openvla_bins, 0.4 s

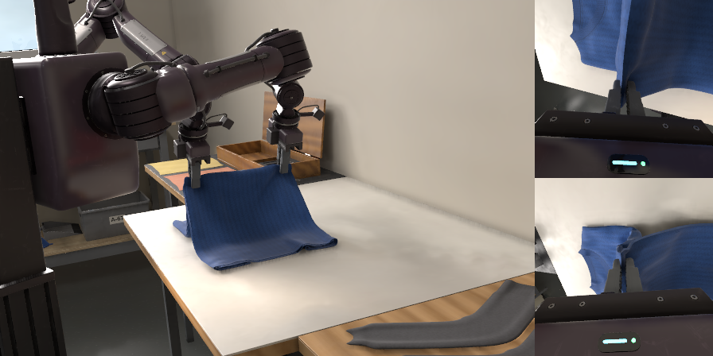R 40 -28 1602, -5 87 48, 40 46 -79, 6. L -179 8 1514, -4 87 48, 40 46 -80, 8. Base. Camera 1307, -8 -97 -22

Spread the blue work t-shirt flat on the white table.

116 100 146 141 126 133 10 116 100 146 142 126 134 15 128 128 128
